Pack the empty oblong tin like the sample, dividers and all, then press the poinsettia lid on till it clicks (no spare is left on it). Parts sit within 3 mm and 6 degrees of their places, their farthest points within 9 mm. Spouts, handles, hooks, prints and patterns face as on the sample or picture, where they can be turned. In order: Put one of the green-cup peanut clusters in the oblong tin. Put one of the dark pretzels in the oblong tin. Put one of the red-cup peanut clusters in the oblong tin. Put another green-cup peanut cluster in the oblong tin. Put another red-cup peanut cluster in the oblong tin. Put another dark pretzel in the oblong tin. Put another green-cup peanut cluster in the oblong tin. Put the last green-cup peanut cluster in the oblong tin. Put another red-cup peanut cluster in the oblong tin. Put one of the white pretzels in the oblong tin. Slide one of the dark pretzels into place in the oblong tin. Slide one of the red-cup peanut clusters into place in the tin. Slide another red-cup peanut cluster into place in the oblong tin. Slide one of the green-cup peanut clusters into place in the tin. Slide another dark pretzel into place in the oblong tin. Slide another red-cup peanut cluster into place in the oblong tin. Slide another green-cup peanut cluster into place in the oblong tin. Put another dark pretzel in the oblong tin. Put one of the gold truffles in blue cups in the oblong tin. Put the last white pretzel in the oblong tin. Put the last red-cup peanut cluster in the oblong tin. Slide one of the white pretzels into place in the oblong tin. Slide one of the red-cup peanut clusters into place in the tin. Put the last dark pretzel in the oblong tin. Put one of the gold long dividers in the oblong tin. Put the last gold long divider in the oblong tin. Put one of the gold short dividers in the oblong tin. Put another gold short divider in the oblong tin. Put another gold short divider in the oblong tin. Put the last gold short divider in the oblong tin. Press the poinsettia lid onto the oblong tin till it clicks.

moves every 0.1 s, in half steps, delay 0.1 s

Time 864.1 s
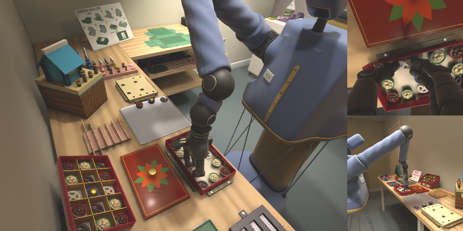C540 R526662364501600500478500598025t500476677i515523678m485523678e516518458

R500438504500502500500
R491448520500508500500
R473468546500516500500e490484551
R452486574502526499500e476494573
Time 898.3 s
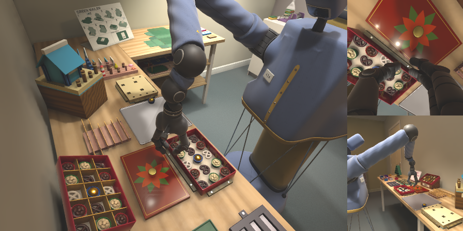C540 R501651376500600501410499545020t500478677i515520678m485521678e506522476

R384502530502586503500
R384502530501586502500
R382502528501586502500
R384502530502586503500
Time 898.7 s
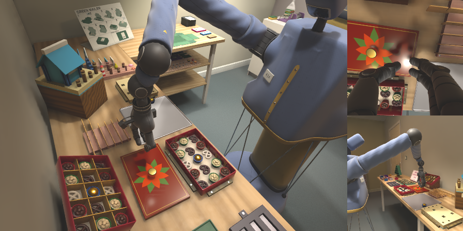C540 R476652382501600502454498589020t500478677i515520678m485521678e500530482

R385502529504586502500e490526488
R385502529504586502500e498516478
R384498527504586502500e494528473
R384500527503586501500e489540469
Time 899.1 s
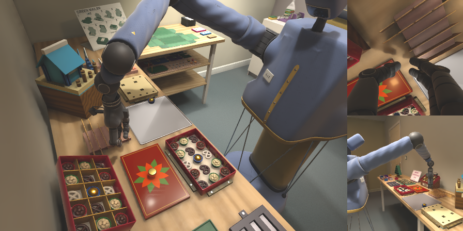C540 R451653389503600504515496599020t500478677i515520678m485521678e498536481

R382504528503586501500e495538458
R387502528503584501500e495544451
R395500525503580501500e498548442
R416500521501564502500e499540443
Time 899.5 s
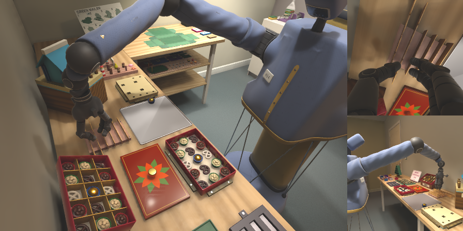C540 R427653395507600503569493572020t500478677i515520678m485521678e496544474

R448498512502540503500
R477496505502518503500
R496498500501506502500
hold
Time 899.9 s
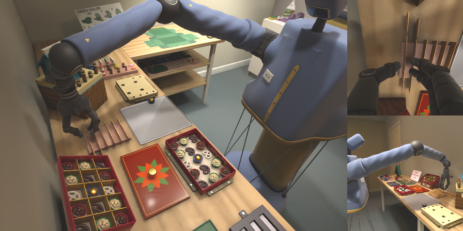C540 R417654398507600503585493551020t500478677i515520678m485521678e496549467

hold
hold
R503496498
hold
hold
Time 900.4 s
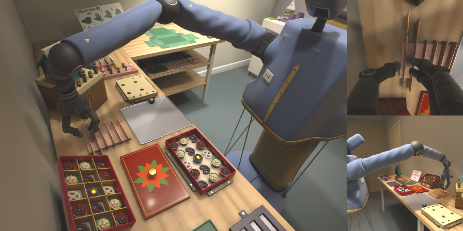C540 R417654398507600503586493551020t500478677i515520678m485521678e496549467

hold
R503500501t500505500i500495500m500495500
R501502502
R501510502t500505500i500495500m500495500
R501520502t500502499i500498499m500499499
R503528501t500507497i500495498m500495498
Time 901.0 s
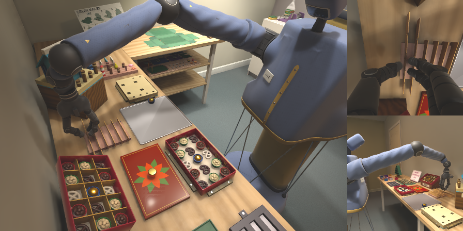C540 R416655398507600503585493551011t500483677i515516678m485516678e496550467

R503528501t500502500i500499500m500499500
R503520501t500504499i500497500m500497500
R503510501t500506498i500495499m500495499
Rt500498501i500501501m500500501
